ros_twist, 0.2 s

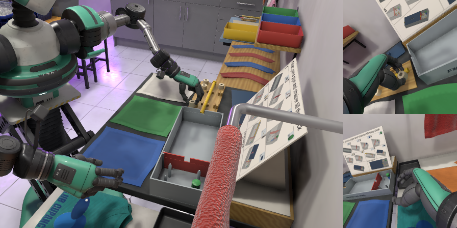R 567 -96 181, -11 78 -62, 99 14 0, 50, tips 15 14 125, 24 79 126, 6 79 125, -10 40 66, -21 39 60. L 419 441 73, 19 11 -98, -83 -51 -22, 20, tips 15 -29 124, 24 -64 125, 6 -64 125, -11 -43 56, -22 -42 51. Base. Camera 969 -353 664, -53 63 -57, 75 66 4

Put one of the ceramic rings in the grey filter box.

right_twist: {linear: {x: 0.000, y: 0.000, z: 0.000}, angular: {x: 0.00, y: 0.00, z: 0.00}}
right_gripper: {position: 0.050}
right_thumb: {thumb_x: 0.000, thumb_y: 0.000, thumb_z: 0.000}
right_index: {index_x: 0.000, index_y: 0.000, index_z: 0.000}
right_middle: {middle_x: 0.000, middle_y: 0.000, middle_z: 0.000}
right_ring: {ring_x: 0.000, ring_y: 0.000, ring_z: 0.000}
right_little: {little_x: 0.000, little_y: 0.000, little_z: 0.000}
left_twist: {linear: {x: 0.034, y: -0.037, z: 0.162}, angular: {x: 0.03, y: 0.02, z: -0.04}}
left_gripper: {position: 0.005}
left_thumb: {thumb_x: 0.000, thumb_y: 0.000, thumb_z: 0.000}
left_index: {index_x: 0.000, index_y: 0.000, index_z: 0.000}
left_middle: {middle_x: 0.000, middle_y: 0.000, middle_z: 0.000}
left_ring: {ring_x: 0.000, ring_y: 0.000, ring_z: 0.000}
left_little: {little_x: 0.000, little_y: 0.000, little_z: 0.000}
cmd_vel: {linear: {x: 0.000, y: 0.000}, angular: {z: 0.00}}
